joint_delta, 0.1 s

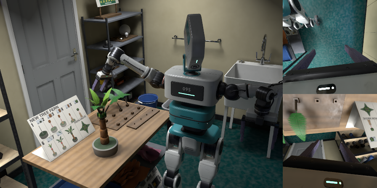R joints 147 45 74 95 -94 -55 -55, 24 -793 232, 19 -46 -87, 96 -10 27, 90. L joints 26 105 -8 119 111 -99 26, 308 429 288, 0 0 -100, 0 100 0, 128. Torso joints 390. Base. Camera 1530 530 1069, -78 -47 -41, -50 86 -4

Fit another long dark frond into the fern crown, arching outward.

R475591453398374403537500 L500500500501499500500500 B500500500
